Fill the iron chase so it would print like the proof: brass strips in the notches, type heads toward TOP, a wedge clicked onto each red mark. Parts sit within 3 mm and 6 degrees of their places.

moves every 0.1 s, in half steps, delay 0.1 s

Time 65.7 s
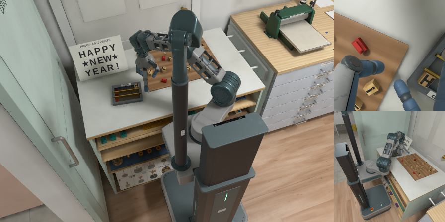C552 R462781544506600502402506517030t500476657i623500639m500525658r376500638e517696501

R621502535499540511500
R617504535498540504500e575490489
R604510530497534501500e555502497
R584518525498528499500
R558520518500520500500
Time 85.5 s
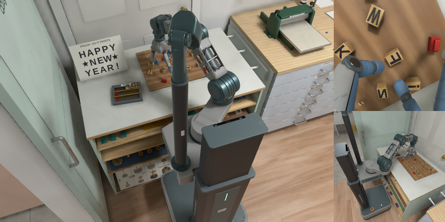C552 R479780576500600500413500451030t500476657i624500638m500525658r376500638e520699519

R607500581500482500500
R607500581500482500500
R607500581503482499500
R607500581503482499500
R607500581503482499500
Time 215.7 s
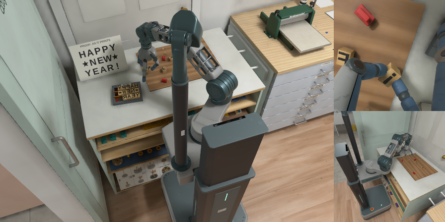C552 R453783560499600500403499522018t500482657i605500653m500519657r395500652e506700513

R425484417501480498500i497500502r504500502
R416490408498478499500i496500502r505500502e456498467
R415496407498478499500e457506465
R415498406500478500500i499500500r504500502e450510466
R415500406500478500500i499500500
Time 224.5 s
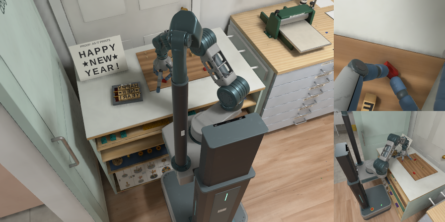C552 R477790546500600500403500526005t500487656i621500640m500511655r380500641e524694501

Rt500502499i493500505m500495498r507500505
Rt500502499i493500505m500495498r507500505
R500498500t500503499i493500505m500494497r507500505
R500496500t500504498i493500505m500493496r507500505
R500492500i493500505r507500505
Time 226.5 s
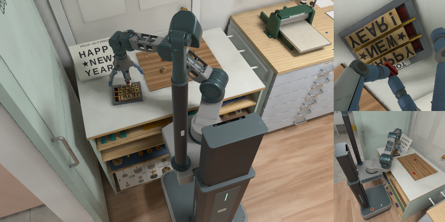C552 R418778533501600500465500593004t500488656i597500656m500510655r402500655e484704505

R428524484502536501500
R452522489499522502500
R475514496499512502500
R491506500
hold
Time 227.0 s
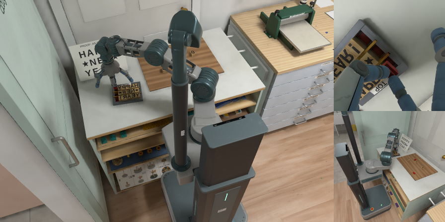C552 R406783531501600500484501599004t500488656i597500656m500510655r402500655e473709505

hold
hold
R496508503502500496500
R494514504503500495500e479520496
R495516502
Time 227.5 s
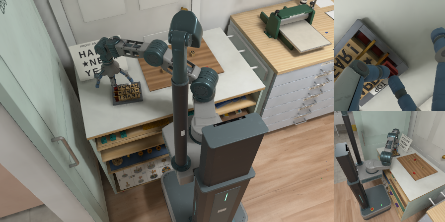C552 R405784531502600501483500599004t500488656i597500656m500510655r402500655e471711505

R502514501501500498500
R504512500
R501510498
R503508499
R504506497
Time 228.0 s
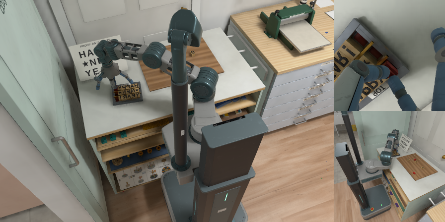C552 R406787531503600501483500599004t500488656i597500656m500510655r402500655e470712504

R501506498
R500508500
R499510502
R500512500
R500510500
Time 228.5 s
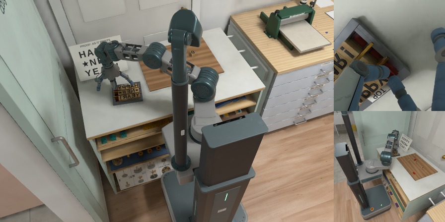C552 R406790531503600501483500599004t500488656i597500656m500510655r402500655e470713504

R500508500
hold
R500502500
hold
hold
R500510500
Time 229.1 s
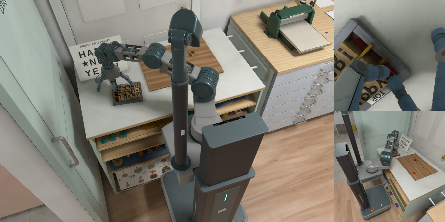C552 R406791531503600501483500599004t500488656i597500656m500510655r402500655e470714505

R500518500
R500524500
R500530500
R502532501
R499536502499500497500
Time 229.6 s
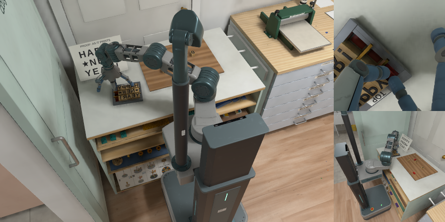C552 R406791531502600501483499599004t500488655i597500656m500511655r402500655e470714505

hold
hold
R499530502
R499524502
R499516502
R500508500
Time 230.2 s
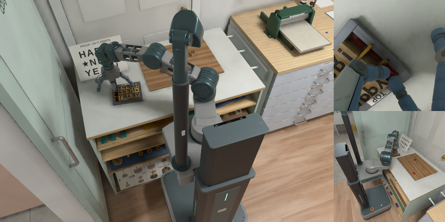C552 R406791531503600501483500599004t500488655i597500656m500511654r402500655e470714505

R500502500
R500500500
R500496500
R500494500
R500490500
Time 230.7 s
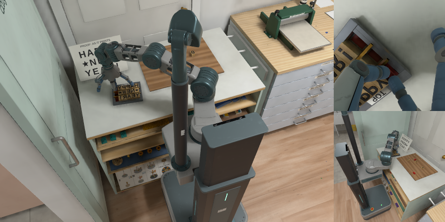C552 R406791531504600501483500599004t500488655i597500656m500511655r402500655e470713505

R500488500
R500492500
hold
Rt500499503i527500482m500504505r473500483
hold
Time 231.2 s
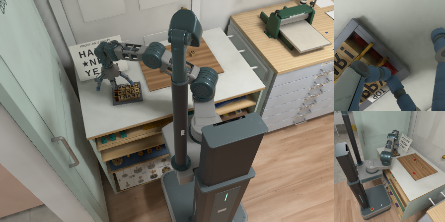C552 R406789531504600501483500599000t500490655i603500653m500507654r397500653e470713505

Rt500500503m500502504
Rt500503501m500497501
R500494500t500495500m500506500
R500486500
R508480506
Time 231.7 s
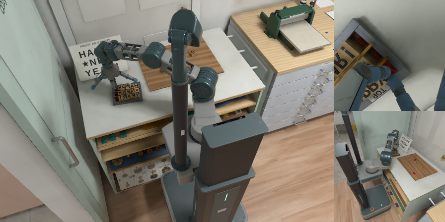C552 R406788531504600501483500599008t500486657i624500638m500513657r376500638e470712504

R519478516
R540476536499504502500t500499500
R565472558498506504500e558484527
R586476575500506504500e572484530
R594484584501506503500e572484530
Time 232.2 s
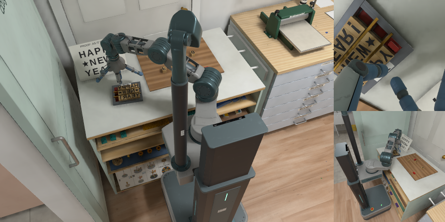C552 R419781543501600501487500599013t500484657i624500638m500516657r376500638e481708509

R594492584499506502500e568490534
R595498586499508502500
R597500587499508502500
R596500585500506500500
R594500584500506500500
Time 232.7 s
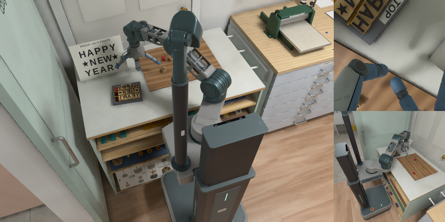C552 R444780565500600500493500600013t500484657i624500638m500516657r376500638e498706518

R595500586500508500500
R595500586500508500500e545512539
R594502584501506498500e539518538
R586506575501506498500e534522535
R570512565500506500500
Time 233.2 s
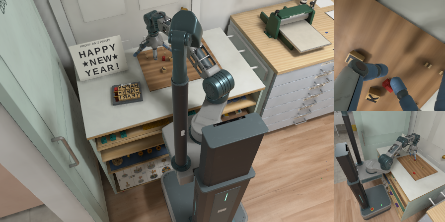C552 R469781587500600500499500600013t500484657i624500638m500516657r376500638e510709528

R552516549500504500500
R534514531
R517510515
hold
hold
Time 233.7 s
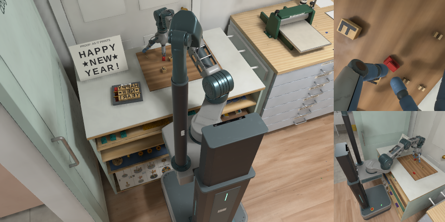C552 R477784595500600500500500600013t500484657i624500638m500516657r376500638e513712532

hold
hold
R496510500
R491520500
R491524500
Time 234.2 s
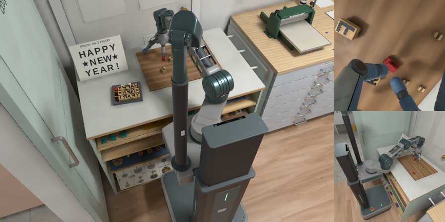C552 R476786595500600500500500600013t500484657i624500638m500516657r376500638e512713533

R497524501
R499520502
R500514500
R500508500
hold
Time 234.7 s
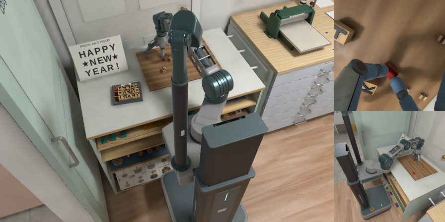C552 R475790595500600500500500600013t500484657i624500638m500516657r376500638e512714533

hold
R500502500t500502499i499500501m500497499
R500500500t500505498i495500504m500493497r503500502
Ri493500506r505500504
Ri493500506r507500506
Rt500503499i494500505m500495498r507500505
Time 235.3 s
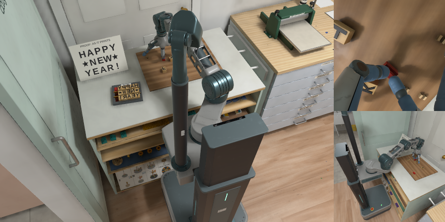C552 R475790595500600500500500600004t500488656i618500643m500511655r380500642e511714533

R500500500t500503498i493500505m500494497r507500505
R500498500t500504498i493500505m500493496r507500505
R500494500i493500505m500492496r507500505
R500488500i493500505r507500505
R500480500i493500504r507500504
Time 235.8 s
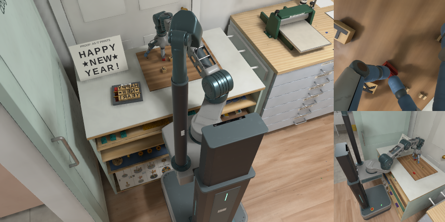C552 R475789595500600500500500600004t500488656i609500650m500511655r391500650e511714533

R500466500i494500504r507500504
R499458497i495500503r508500504
R488464487500498500500i496500502r507500504
R474476471i499500500
R449482445500496500500i499500500e487484469
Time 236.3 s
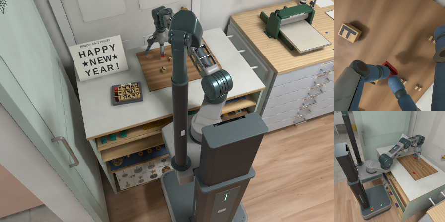C552 R473780592500600500499500600004t500488656i601500654m500511655r401500655e511709531

R429480424500496500500i498500501r502500501
R416484408498494499500i496500502
R410490403500494500500
R408498402500494500500
R411498401500492500500e458496459
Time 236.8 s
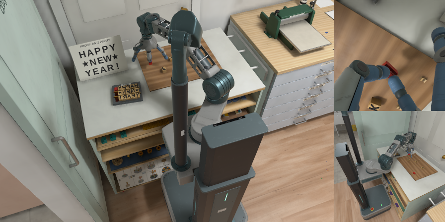C552 R451777569500600501495499600004t500488656i598500656m500511655r403500656e503703518

R409500400498492499500
R409500400498494499500
R408500402499494502500
R408500402499492502500
R412502404500492500500
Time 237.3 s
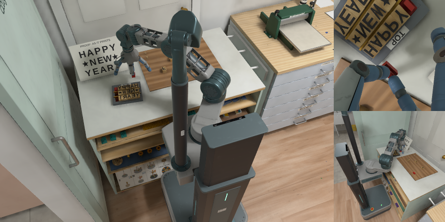C552 R427777543500600500488500599004t500488656i598500656m500510655r403500656e490703508

R413506407500494500500e441516466
R424516419500494500500
R441524434
R460524455499498502500
R473518473499498502500
